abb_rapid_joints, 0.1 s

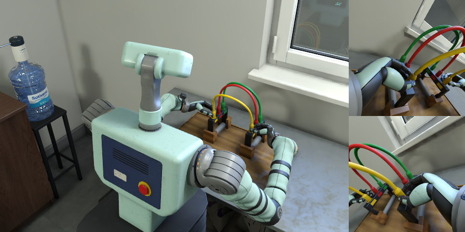R joints 31 22 -6 87 92 -57 47, 582 -105 143, -1 96 -28, 100 -1 -7, 9, tips 16 29 104, 20 50 105, 4 51 104. L joints 32 18 -2 86 89 -64 49, 583 99 146, -3 -95 -30, -100 1 9, 11, tips 15 -28 104, 20 -51 105, 4 -53 105. Torso joints 227. Base. Camera -595 -571 1092, 65 49 -58, 58 -81 -3
T_ROB_R: MoveAbsJ [31.4,22.1,-6.3,86.6,91.9,-57.5,47.3], vmax, fine, tool0;
T_ROB_R: g_MoveTo 9.0;
T_ROB_R: Set_thumb [15.7,29.1,103.8];
T_ROB_R: Set_index [20.1,50.3,104.7];
T_ROB_R: Set_middle [4.0,51.1,104.0];
T_ROB_L: MoveAbsJ [32.3,18.1,-2.0,86.3,89.4,-64.3,49.1], vmax, fine, tool0;
T_ROB_L: g_MoveTo 11.3;
T_ROB_L: Set_thumb [14.7,-28.1,103.8];
T_ROB_L: Set_index [20.3,-51.1,105.4];
T_ROB_L: Set_middle [4.4,-52.9,105.2];
Set_torso [227.4];
Set_base [0.0,0.0,0.0];

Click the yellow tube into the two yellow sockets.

T_ROB_R: MoveAbsJ [31.6,21.6,-6.5,85.0,91.9,-57.3,46.1], vmax, fine, tool0;
T_ROB_R: g_MoveTo 0.4;
T_ROB_R: Set_thumb [15.8,57.3,89.9];
T_ROB_R: Set_index [17.0,30.5,95.7];
T_ROB_R: Set_middle [3.8,42.7,100.8];
T_ROB_L: MoveAbsJ [32.3,17.7,-2.2,85.0,89.3,-64.1,47.9], vmax, fine, tool0;
T_ROB_L: g_MoveTo 0.0;
T_ROB_L: Set_thumb [16.2,-55.8,90.0];
T_ROB_L: Set_index [16.3,-30.1,96.4];
T_ROB_L: Set_middle [3.4,-41.8,100.2];
Set_torso [226.1];
